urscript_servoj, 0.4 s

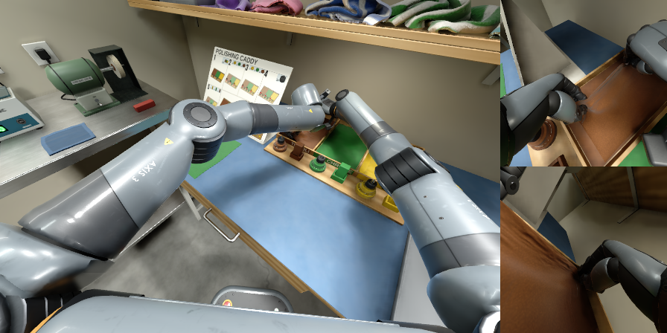R joints 68 32 -42 31 104 -27 -62, 874 -230 861, 55 12 -83, 66 55 52, 0, tips 13 44 122, 24 52 125, 6 56 125, -13 48 121. L joints 97 5 -96 47 80 -62 117, 717 -150 862, 5 -42 -90, -76 -61 24, 0, tips 16 -51 119, 25 -61 126, 6 -63 122, -13 -57 121. Torso joints 545. Base. Head 5 49. Camera 128 6 1297, 66 5 -75, 8 -100 0
servoj([1.1893, 0.5548, -0.7328, 0.5487, 1.8224, -0.4789, -1.0748]) # right
rq_move(255) # right
set_thumb([0.013, 0.044, 0.122]) # right
set_index([0.024, 0.052, 0.125]) # right
set_middle([0.006, 0.056, 0.125]) # right
set_ring([-0.013, 0.048, 0.121]) # right
servoj([1.6897, 0.0894, -1.6825, 0.8253, 1.3949, -1.0785, 2.0414]) # left
rq_move(255) # left
set_thumb([0.016, -0.051, 0.119]) # left
set_index([0.025, -0.061, 0.126]) # left
set_middle([0.006, -0.063, 0.122]) # left
set_ring([-0.013, -0.057, 0.121]) # left
set_torso([0.545])
set_base([0.000, 0.000, 0.0000])
set_head([0.0817, 0.8488])

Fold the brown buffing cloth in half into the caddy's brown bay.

servoj([1.1988, 0.5293, -0.7340, 0.5186, 1.8135, -0.4565, -1.0788]) # right
set_thumb([0.021, 0.076, 0.104]) # right
set_index([0.022, 0.027, 0.113]) # right
set_middle([0.006, 0.044, 0.119]) # right
servoj([1.6921, 0.0799, -1.7074, 0.8223, 1.3654, -1.0825, 2.0392]) # left
set_thumb([0.022, -0.075, 0.105]) # left
set_index([0.023, -0.034, 0.114]) # left
set_middle([0.006, -0.058, 0.121]) # left
set_ring([-0.014, -0.057, 0.121]) # left
